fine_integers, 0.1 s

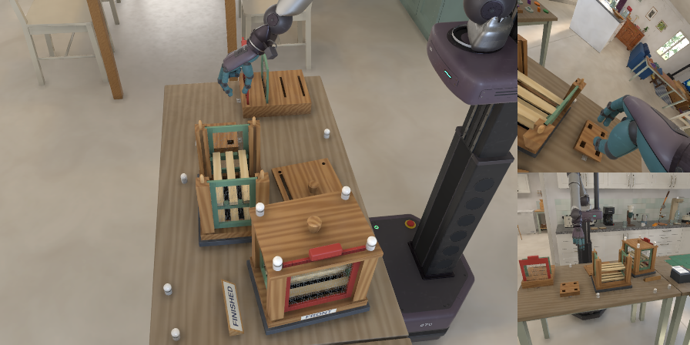R 675 -98 1109, 1 0 -100, 100 -3 1, 27, tips 15 26 124, 24 68 126, 7 67 125, -10 40 66, -21 39 59. Base. Camera 738 1017 1915, -8 -69 -72, -99 11 0
67505,-9751,110861,22488,21920,108,2664,1473,2583,12434,2403,6752,12569,681,6742,12523,-999,3979,6591,-2143,3921,5935,0,0,0

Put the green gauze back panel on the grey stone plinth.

64965,-16296,111386,22510,21944,100,2665,1457,2593,12434,2399,6747,12571,662,6801,12532,-1006,3984,6550,-2113,3938,5939,17,-15,1
